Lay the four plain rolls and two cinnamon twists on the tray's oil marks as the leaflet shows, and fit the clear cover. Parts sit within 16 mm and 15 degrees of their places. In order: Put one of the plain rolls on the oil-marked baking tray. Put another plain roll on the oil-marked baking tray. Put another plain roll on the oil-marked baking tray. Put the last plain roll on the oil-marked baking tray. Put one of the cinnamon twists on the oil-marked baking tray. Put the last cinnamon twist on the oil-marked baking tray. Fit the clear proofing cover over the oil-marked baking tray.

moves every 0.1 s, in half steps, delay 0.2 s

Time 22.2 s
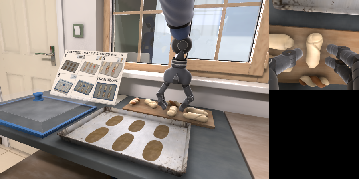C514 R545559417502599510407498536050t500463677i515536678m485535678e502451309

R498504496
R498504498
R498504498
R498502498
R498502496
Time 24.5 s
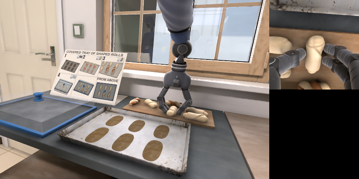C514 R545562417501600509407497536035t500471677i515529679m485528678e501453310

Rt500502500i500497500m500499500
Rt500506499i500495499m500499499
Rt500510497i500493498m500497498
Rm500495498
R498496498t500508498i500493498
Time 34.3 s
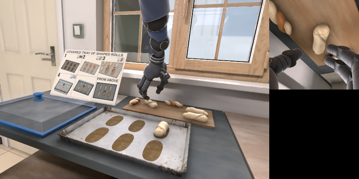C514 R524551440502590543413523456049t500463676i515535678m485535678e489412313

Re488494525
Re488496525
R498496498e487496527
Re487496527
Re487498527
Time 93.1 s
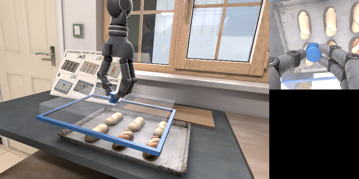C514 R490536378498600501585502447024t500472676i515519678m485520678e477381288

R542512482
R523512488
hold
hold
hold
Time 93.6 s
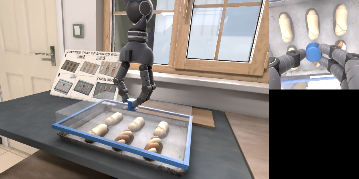C514 R500539374498600501585502447024t500472676i515519678m485520678e478383287

hold
R498502500498500498500
R498508502496500498500
R498512502
R498512500
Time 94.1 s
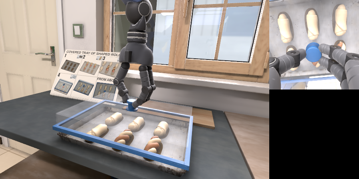C514 R500540375499600499585500447024t500472676i515519678m485520678e478384289

R498512498
R498510496
R498508496
R498506498
R498506498
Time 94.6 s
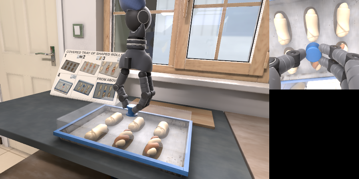C514 R500545375499600499585500447024t500472676i515519678m485520678e480386291

R498504498
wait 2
Rt500513496i500489496m500490496
R498500498t500505499i500496499m500496499
R498498498t500499500i500501500m500501500
Rt500498500i500502500m500502500
Rt500497500i500503500m500503500
R498496496t500496500i500504500m500504500
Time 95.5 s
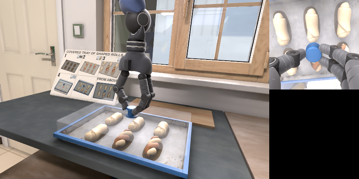C514 R500546375499600499585500447027t500471676i515520678m485521678e480387292

R498476496t500487500i500518500m500517500
R498454496502500498500i500518500m500517500
R497446492511500491500t500494500i500514500m500513500
R495448486520500484500i500505500m500505500
R496454480522500480500
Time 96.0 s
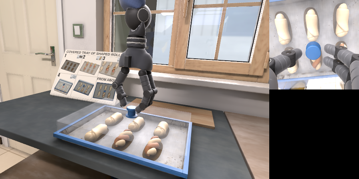C514 R500540375501600501585500447056t500458676i515537678m485537678e477382287

R498458478524500478500
R500462474524500478500
R499462472524500480500
R499468472522500484500
R498476474515500485500e506512434
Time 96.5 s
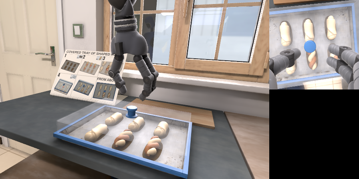C514 R500529370520596521584495446057t500459676i515539678m485539678e471373267

R499486484509500493500
hold
hold
hold
R496496500
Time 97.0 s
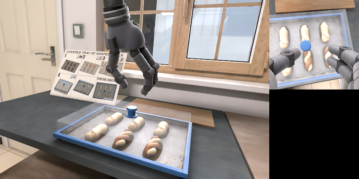C514 R501525366527591530584494446057t500459676i515539678m485539678e471374257

hold
hold
hold
hold
hold
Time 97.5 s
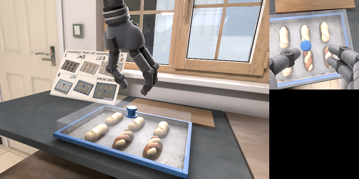C514 R500525366527591530584493446057t500459676i515539678m485539678e471374257

hold
hold
hold
hold
hold
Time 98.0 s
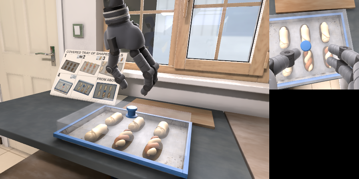C514 R500525366527592530584493446057t500459676i515539678m485539678e471374257

done
